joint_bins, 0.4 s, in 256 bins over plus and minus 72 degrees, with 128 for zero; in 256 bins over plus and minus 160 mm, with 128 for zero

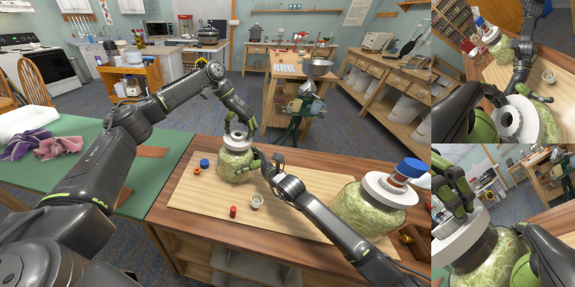R joints 49 17 -65 86 -154 24 -78, 566 128 105, 5 94 -34, 100 -6 0, 96, tips 15 -36 107, 21 121 115, 4 120 116, -12 117 116, -28 112 97. L joints 91 33 -73 62 113 -86 -56, 569 153 223, 0 1 -100, -4 100 1, 61, tips 15 -8 124, 24 -84 126, 6 -85 126, -10 -41 60, -22 -40 55. Torso joints 437. Base. Camera 103 35 557, 71 32 -63, 41 -91 0

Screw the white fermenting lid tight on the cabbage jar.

128 128 128 128 128 128 128 255 128 128 128 128 128 128 128 128 128 128 128 128 128 128 128 135 145 113 170 90 160 226 161 128 127 128 128 128 128 128 128 128 128 128 131 128 128 129 129 128 128 128
